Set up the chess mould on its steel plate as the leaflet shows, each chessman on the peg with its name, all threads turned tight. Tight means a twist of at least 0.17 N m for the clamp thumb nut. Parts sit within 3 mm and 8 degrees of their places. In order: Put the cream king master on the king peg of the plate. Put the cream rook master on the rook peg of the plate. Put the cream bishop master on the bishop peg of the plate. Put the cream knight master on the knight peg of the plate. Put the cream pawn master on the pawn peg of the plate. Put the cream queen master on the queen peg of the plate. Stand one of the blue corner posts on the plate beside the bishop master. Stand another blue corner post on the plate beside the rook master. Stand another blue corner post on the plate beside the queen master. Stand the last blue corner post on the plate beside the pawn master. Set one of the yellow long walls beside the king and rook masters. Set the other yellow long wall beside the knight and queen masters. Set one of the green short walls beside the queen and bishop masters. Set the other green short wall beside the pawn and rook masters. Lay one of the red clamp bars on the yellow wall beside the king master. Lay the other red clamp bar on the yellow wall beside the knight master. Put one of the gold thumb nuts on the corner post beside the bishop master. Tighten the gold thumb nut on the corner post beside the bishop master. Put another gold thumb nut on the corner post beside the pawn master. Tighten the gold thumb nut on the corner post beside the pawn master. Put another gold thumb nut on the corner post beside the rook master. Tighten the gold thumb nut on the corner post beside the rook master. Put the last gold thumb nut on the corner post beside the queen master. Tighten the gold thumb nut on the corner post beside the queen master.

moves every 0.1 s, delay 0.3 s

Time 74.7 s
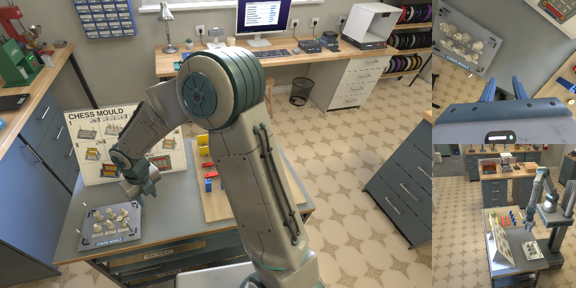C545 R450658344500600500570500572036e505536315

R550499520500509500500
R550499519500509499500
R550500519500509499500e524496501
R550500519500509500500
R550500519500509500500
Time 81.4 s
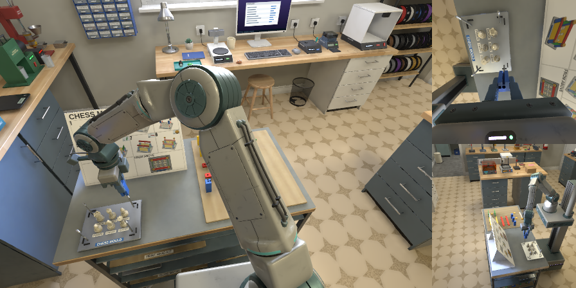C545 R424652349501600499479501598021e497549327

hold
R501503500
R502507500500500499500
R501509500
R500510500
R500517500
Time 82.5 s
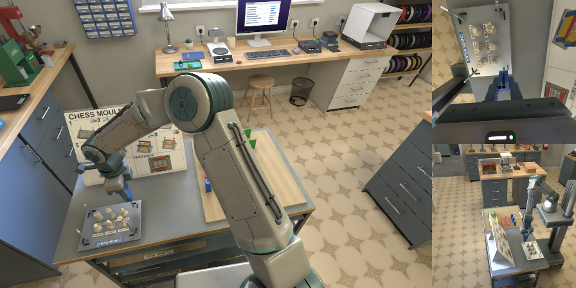C545 R424663349501600499479501598021e494553330

R501517500
R501511500
R501505500
hold
hold
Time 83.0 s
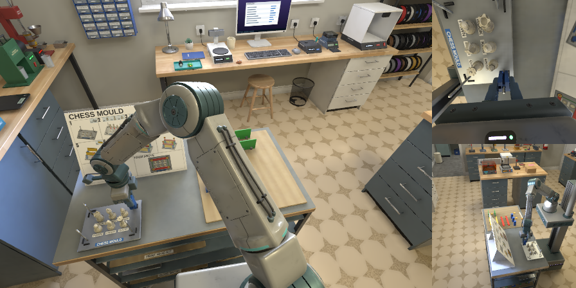C545 R424675349501600499479501598021e490559333

R500501500
R500500500500501499510
R501500500500501499507
R500500500500500500500
R500499500
R500497500
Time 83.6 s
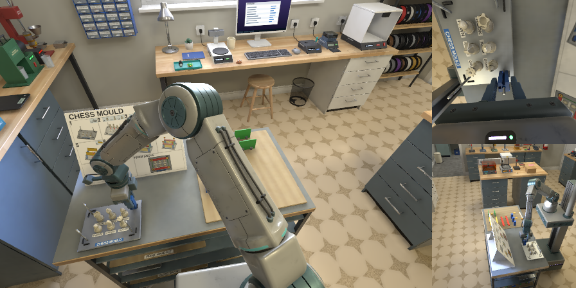C545 R424675349502600500480501598031e489560333

R500489500
R502478500
R510469502
R520468505500500500507
R534479509
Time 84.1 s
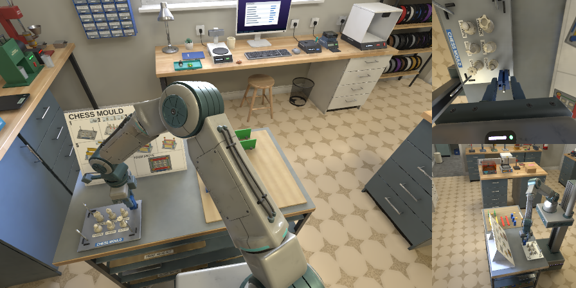C545 R424672349502600499479501598028e490559332

R545492511e534483500
R550499513
R551499513
R551499513500500500500
R551499513
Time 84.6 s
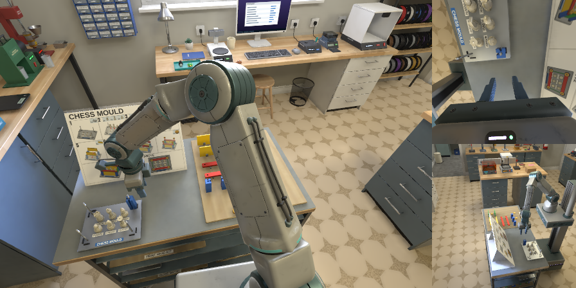C545 R440661353501600500479500598035e503548330

R551499513
R551499513
R551499513500500500500
R551499513
R551499513
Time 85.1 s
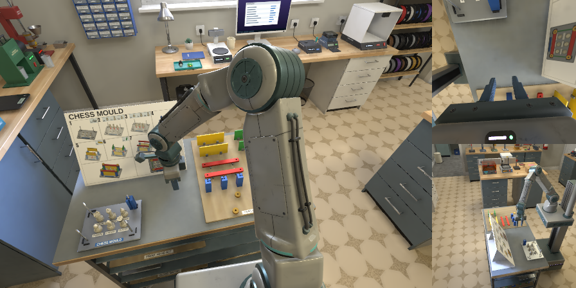C545 R470661361501600500479500598035e523541327

R551499512500500500500
R551499512
R551498513
R551499513e530500495
R550500513
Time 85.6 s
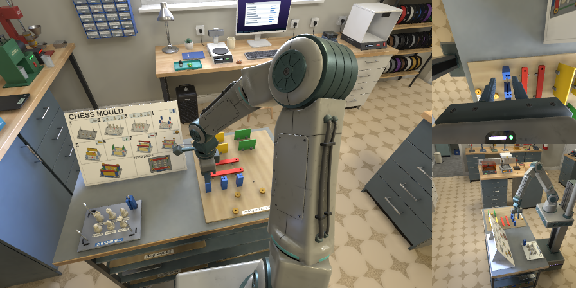C545 R495660367500600500479500598035e536538324

R545503512
R537506510500500500500
R522511506
R509514502
R501510500
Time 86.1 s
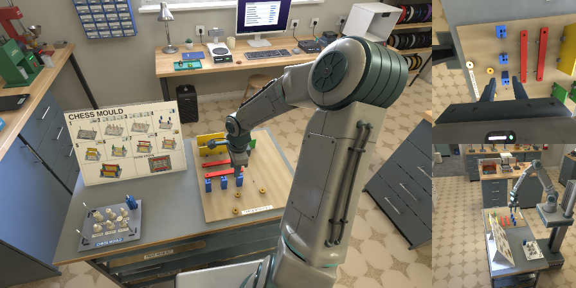C545 R522661374500600500479500598035e552538321

hold
hold
hold
R500508500
R500517501
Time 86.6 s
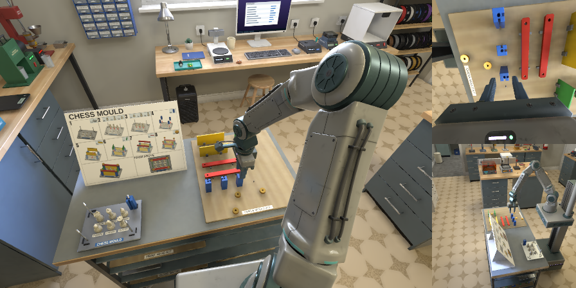C545 R525665374500600500479500598035e553540324

R500522501500501501500
R500521501
R500517499500500500500
R500512499
R500506500
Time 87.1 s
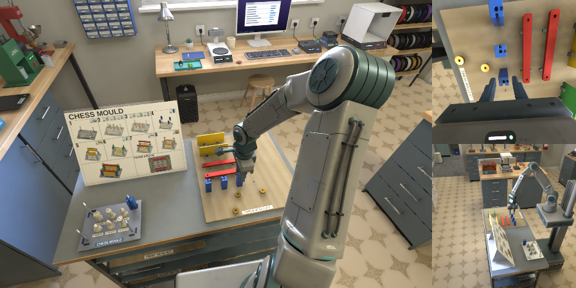C545 R525672375499600499480500598035e553543327

hold
hold
hold
R500500500500500500464
hold
hold
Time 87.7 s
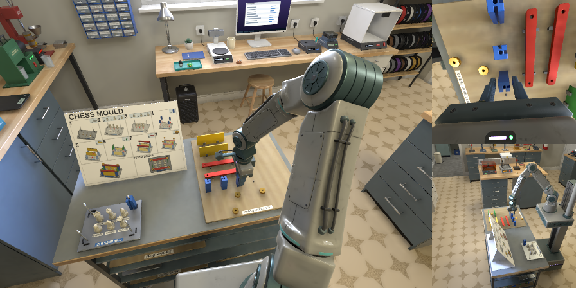C545 R525676375499600500480500598035e553546331

hold
R500495500
R500486500
R498474499500501500500
R494462498500502500500
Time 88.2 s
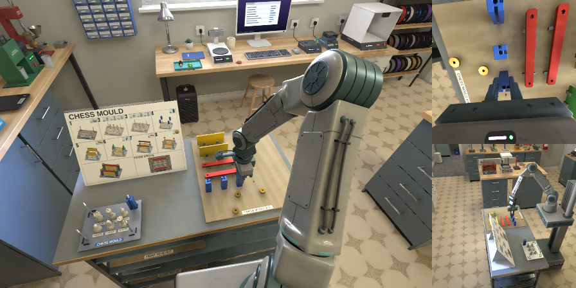C545 R525676375499600499480500598021e553546331

R483460496500506500500
R468465492500511500500
R455476489499514500500
R447487487499516500500
R446494487500518500500
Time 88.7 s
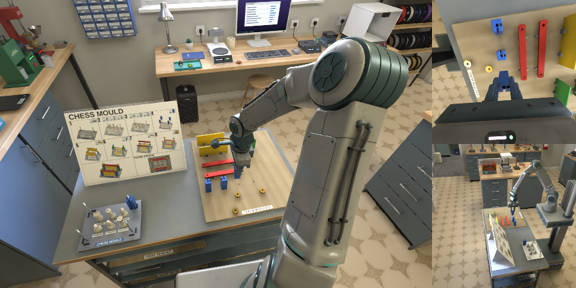C545 R517658373500600500489500599021e548536320

R445495487500518500500
R445495487500518500500
R445495487500518501500
R446496486500518501500
R446495486500518500500
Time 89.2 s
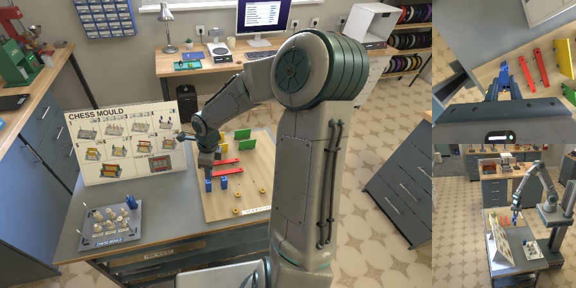C545 R489653366500600500521500598021e532534319

R446495487500518500500e471507503
R445495487500518500500
R446496487500518501500
R445495486500518501500
R446495486500517500500
